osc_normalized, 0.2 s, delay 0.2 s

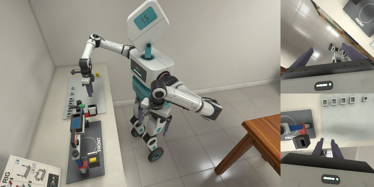R 471 -142 218, 2 0 -100, -52 -85 -1, 34. L 315 416 348, 0 0 -100, 48 -88 0, 128. Base. Camera 636 752 989, -42 -61 -67, -84 54 4

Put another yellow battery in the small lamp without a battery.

[-0.104, -0.339, -0.075, 0.002, 0.003, -0.137, 0.47, 0.000, 0.000, 0.000, 0.000, 0.000, 0.000, -1.00, 0.000, 0.000, 0.000]
